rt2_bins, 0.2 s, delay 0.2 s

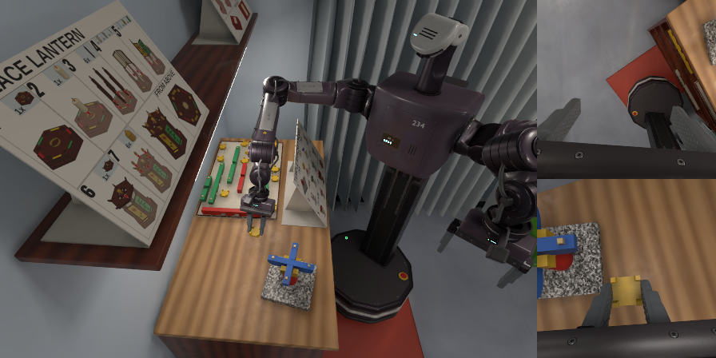R 596 -244 970, 37 20 -91, 47 -88 0, 34. L 458 306 1233, 0 1 -100, 0 -100 -1, 110. Base. Camera 981 235 1806, -50 -52 -69, -70 71 -3

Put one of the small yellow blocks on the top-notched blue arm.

0 137 163 134 128 128 128 255 128 128 128 128 128 128 0 128 128 128
